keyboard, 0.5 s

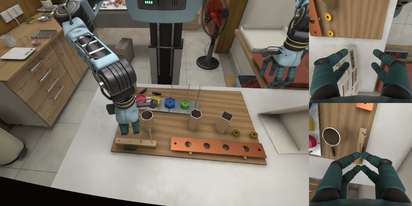R -95 450 277, 0 100 0, 11 0 -99, 0, tips 19 -8 131, 19 9 131, -19 8 131, -19 -6 132. L 434 413 458, 0 100 0, 6 0 100, 55, tips 18 36 130, 19 -36 131, -19 -36 131, -19 36 131. Base. Camera 608, -3 76 65, 100 4 0

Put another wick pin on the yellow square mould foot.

R> r20 w1 x1
